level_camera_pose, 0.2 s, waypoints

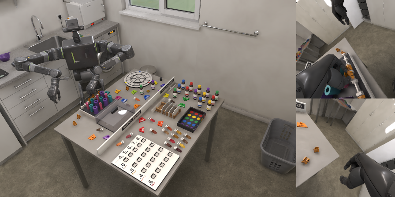R -796 1156 1431, 0 100 0, -25 0 -97, 12, tips 15 28 124, 15 66 126, 6 44 74, -10 40 66, -21 39 60. L -551 1207 1559, -1 100 0, 58 0 81, 5, tips 15 -32 124, 16 -59 125, 7 -45 63, -10 -43 56, -22 -42 51. Base. Camera 1313, -4 63 77, 100 6 0
R301789608500600500475500403012t500500500i500500500m500500500r500500500l500500500 L362802640499600500558500581005t500500500i500500500m500500500r500500500l500500500 B500500500

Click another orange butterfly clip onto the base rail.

Rt500500501m500499500r500500499l501500499 L362803640499600499559501580000t501487495i502514495m500501500r500501500l501501501
